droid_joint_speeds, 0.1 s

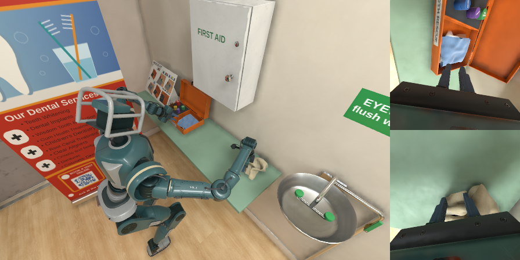R joints 76 40 -65 65 -107 99 -99, 577 -328 18, 0 -1 -100, 86 50 -1, 39. L joints 105 63 -97 140 55 -80 -9, 438 211 129, 71 0 -71, 71 0 71, 20. Torso joints 263. Base. Camera -4 -684 935, 41 60 -69, 81 -59 -4

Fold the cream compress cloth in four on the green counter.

[-0.02, 0.00, 0.00, 0.00, 0.00, -0.02, 0.00, 0.64, 0.00, 0.00, 0.00, 0.00, 0.00, 0.00, 0.00, 0.82, 0.000, 0.000, 0.000, 0.00]
